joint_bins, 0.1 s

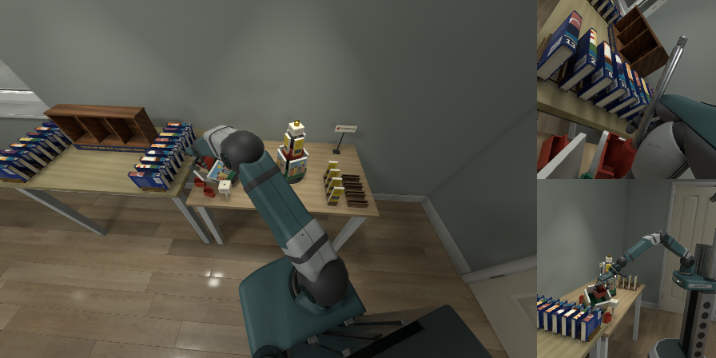R joints -21 51 76 6 -16, 746 274 228, 24 -8 -97, 82 55 16, 52, tips 15 1 124, 15 92 125, 7 43 70. Torso joints 645. Base. Head -19 50. Camera 11 148 872, 61 -20 -77, -32 -95 0

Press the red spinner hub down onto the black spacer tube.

128 128 128 128 128 132 128 128 128 128 128 128 128 128 128 128 128 128 128 128 128
